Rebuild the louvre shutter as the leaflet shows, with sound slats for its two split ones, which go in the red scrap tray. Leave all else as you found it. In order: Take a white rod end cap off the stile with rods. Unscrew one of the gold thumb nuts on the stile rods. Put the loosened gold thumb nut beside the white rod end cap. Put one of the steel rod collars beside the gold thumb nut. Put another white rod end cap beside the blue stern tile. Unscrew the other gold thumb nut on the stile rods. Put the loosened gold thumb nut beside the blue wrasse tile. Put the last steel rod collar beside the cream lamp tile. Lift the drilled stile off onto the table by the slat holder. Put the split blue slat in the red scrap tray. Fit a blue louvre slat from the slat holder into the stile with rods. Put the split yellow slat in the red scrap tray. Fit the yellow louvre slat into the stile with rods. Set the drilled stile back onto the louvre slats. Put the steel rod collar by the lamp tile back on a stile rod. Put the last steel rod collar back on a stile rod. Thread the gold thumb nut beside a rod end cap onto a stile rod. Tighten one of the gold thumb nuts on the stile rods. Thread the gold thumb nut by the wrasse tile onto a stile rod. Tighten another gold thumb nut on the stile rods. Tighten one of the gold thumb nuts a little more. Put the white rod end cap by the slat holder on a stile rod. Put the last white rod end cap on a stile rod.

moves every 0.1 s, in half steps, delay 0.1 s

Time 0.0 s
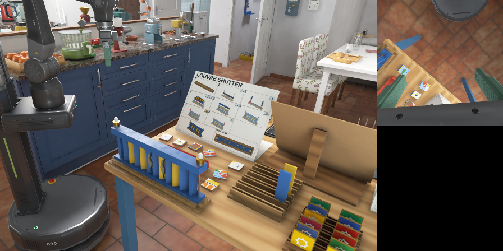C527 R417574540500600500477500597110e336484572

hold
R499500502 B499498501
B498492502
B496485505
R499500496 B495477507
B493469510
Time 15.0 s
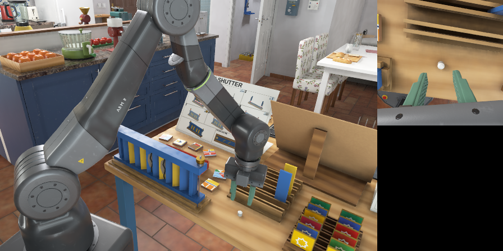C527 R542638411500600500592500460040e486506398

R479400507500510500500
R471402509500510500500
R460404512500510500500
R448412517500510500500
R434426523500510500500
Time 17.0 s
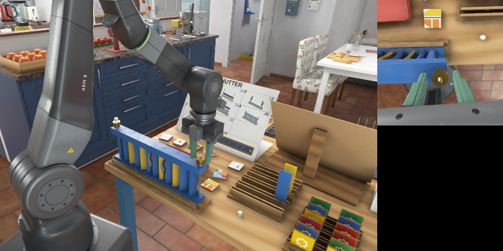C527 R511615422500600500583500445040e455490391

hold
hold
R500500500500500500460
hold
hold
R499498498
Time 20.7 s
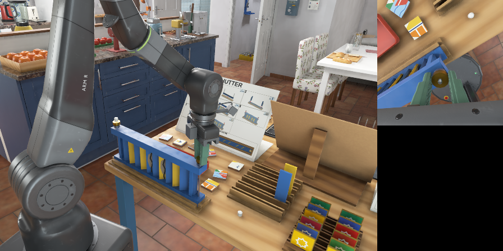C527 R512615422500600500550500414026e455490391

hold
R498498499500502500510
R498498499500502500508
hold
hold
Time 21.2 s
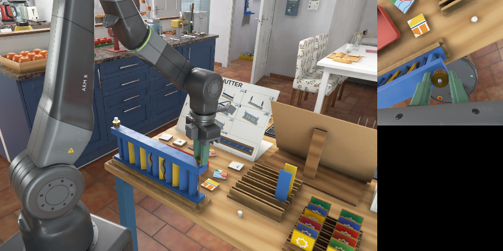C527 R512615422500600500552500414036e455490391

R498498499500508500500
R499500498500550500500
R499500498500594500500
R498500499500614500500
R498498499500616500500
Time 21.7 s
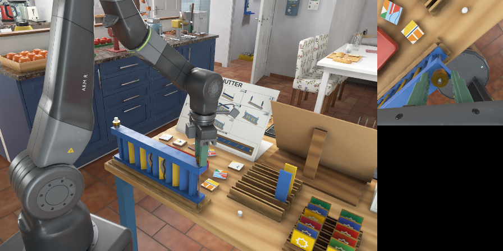C527 R512615422499600500506500400034e455490391

R498498499498616499500
R498498499498618499500
R498500499500618500500
R498500499500618500500
R498498499500618500500
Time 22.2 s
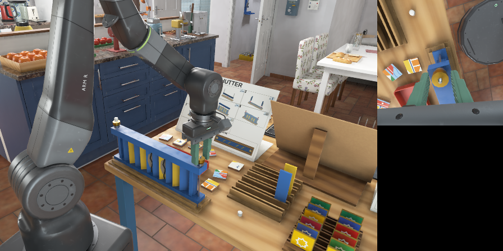C527 R512615422500600500413500451034e455490391

R498498499500618500500
R498500499500618500500
R498500499500616500500
R498500499500616500500
R498498499500618500500
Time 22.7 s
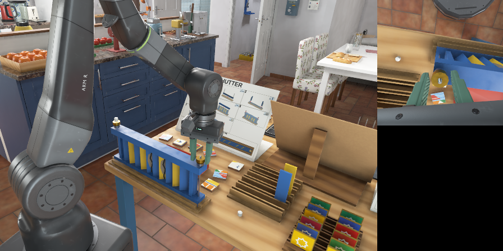C527 R511615422500600500418500558034e455490390

R498498499500618500500
R500498500500618500500
R501500498500618500500
R499500498500618500500
R498500499500618500500
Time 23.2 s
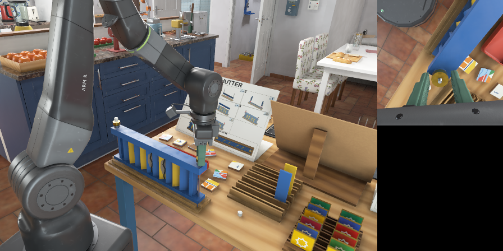C527 R512615422500600500517500598034e455490390

R498498499500616500500
R498498499500616500500
R498498499500618500500
R498500499500618500500
R498500499500618500500
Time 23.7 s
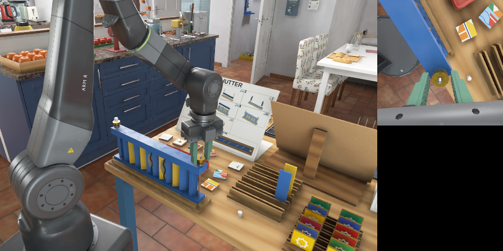C527 R512615422500600500596500527034e455490391

R498500499500618500500
R498498499500610500500
R498498499501568498500
hold
R498500499500502500500
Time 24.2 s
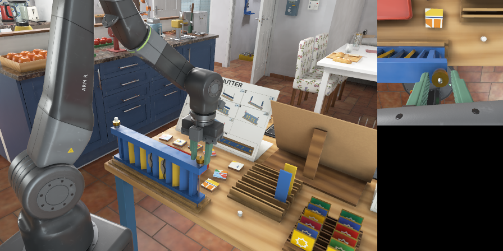C527 R511615422500600500583500444034e455490390

hold
R500498500500500500466
hold
hold
hold
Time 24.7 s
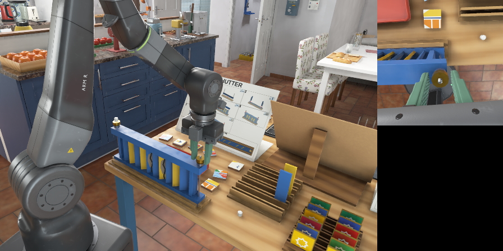C527 R512615422500600500583500444025e455490390

R498500499500492500500
R498500499500450500500
R498500499500404500500
R498500499500386500500
R499500498500384500500
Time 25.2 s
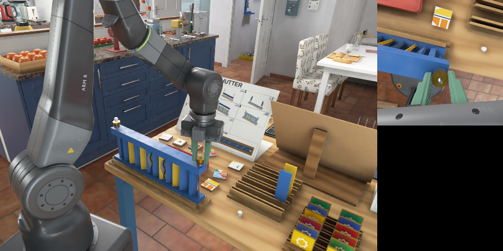C527 R512615422500600500599500490025e455490391

R499500498500382500500
R498500499500382500500
R498500499500382500500
R498500499500382500500
R498500499500382500500
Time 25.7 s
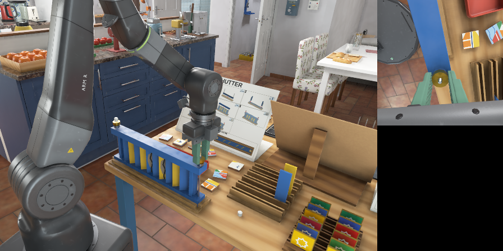C527 R511615422500600500542500591025e455490390

R500500500500382500500
R500500500500382500500
R498500499500384500500
R498500499500384500500
R500500500500382500500
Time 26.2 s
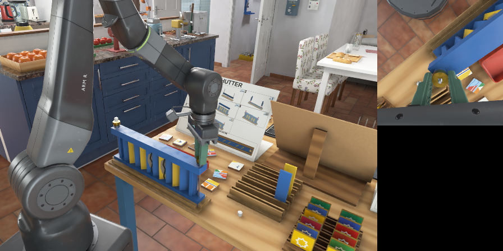C527 R511615422500600500437500578025e455490390

R500500500500382500500
R498500499500382500500
R498500499500382500500
R498500499500382500500
R498500499500382500500
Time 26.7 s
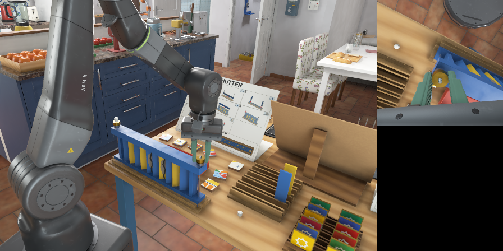C527 R512615422500600500401500488025e455490390

R498500499500382500500
R498500499500382500500
R498500499500382500500
R498500499500384500500
R498500499500384500500
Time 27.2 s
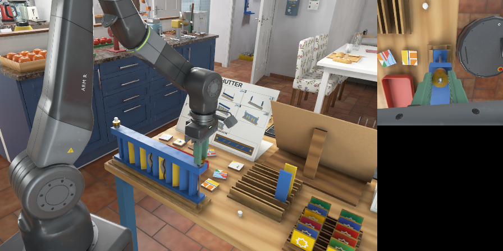C527 R512615422500600500469500405025e455490390

R498500499500382500500
R498500499500390500500
R498500499500432500500
R498500499500476500500
hold
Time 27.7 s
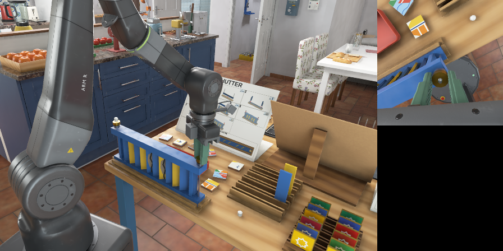C527 R512615422500600500551500414025e455490390

hold
R498500499500500500510
hold
hold
hold
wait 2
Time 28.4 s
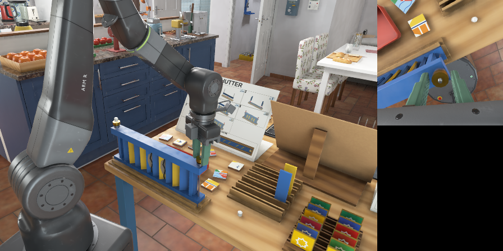C527 R512615422500600500552500415035e455490390

R498498499500508500500
R498498499500550500500
R498500499500594500500
R498500499500614500500
R499498498500618500500
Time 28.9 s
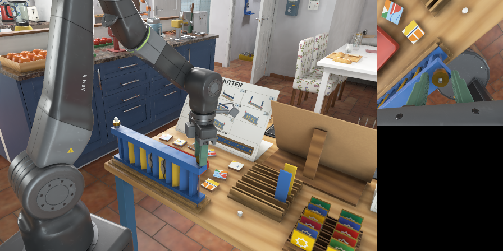C527 R511615422500600500506500400035e455490390

R501498498500618500500
R498500499500618500500
R498500499500618500500
R498498499500618500500
R498498499500618500500
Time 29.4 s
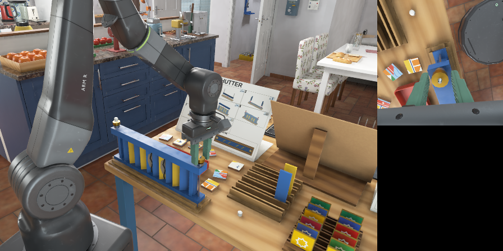C527 R512615422500600500408500462035e455490390

R498500499500616500500
R498500499499616502500
R498500499499618502500
R500498500500618500500
R498498499500618500500
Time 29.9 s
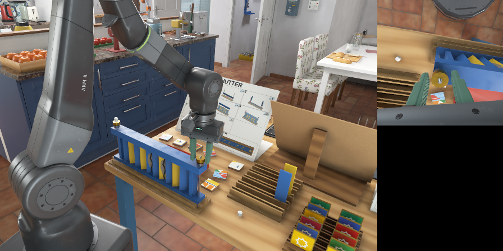C527 R511615422500600500419500558035e455490390

R498498499500618500500
R498500499500618500500
R498500499500616500500
R498500499500616500500
R498498499500618500500
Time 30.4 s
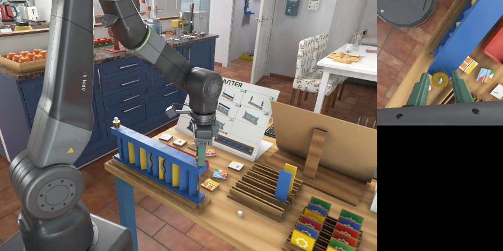C527 R511615422500600500528500596035e455490390

R498498499500618500500
R500498500500618500500
R501500498500618500500
R499500498500618500500
R498500499500618500500
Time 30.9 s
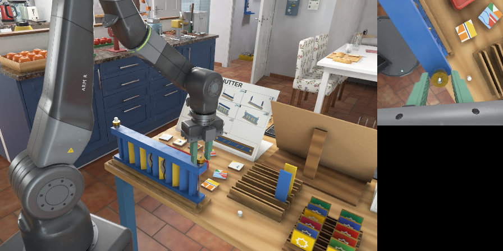C527 R512615421500600500596500527035e455490390

R498498499500616500500
R498498499500608500500
R498498499498568499500
R498500499498524499500
hold
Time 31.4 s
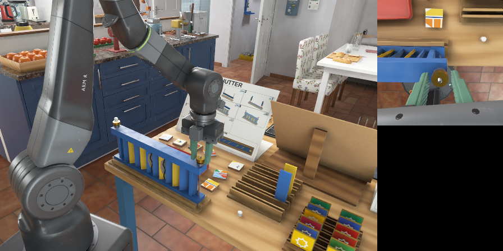C527 R512615422500600499583500444035e455490391

hold
R498498499501498498465
hold
R498498499500500500500
hold
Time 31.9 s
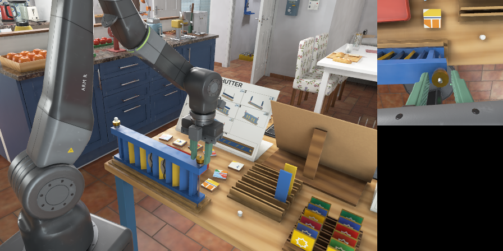C527 R511615422500600500583500445035e455490390

hold
hold
R498500499500492500500
R498500499500450500500
R498500499500406500500
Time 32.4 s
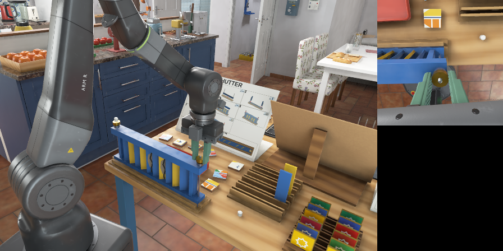C527 R511615422500600499587500451026e455490390

R498500499500386500500
R498500499500382500500
R498500499500382500500
R498500499500384500500
R498500499499384502500
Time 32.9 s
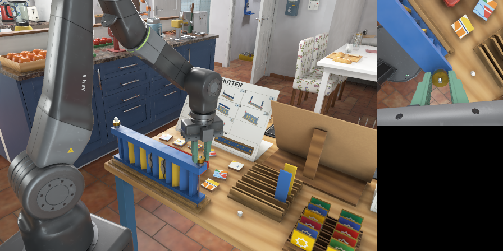C527 R511615422500600500578500563026e455490390

R498500499499382502500
R498500499500382500500
R498500499500382500500
R498500499500382500500
R498500499500382500500
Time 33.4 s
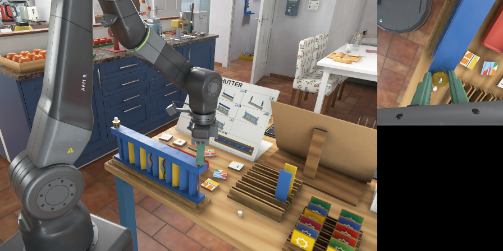C527 R511615422500600500488500599026e455490390

R498500499500382500500
R498500499500382500500
R498500499500382500500
R498500499500382500500
R498500499500384500500
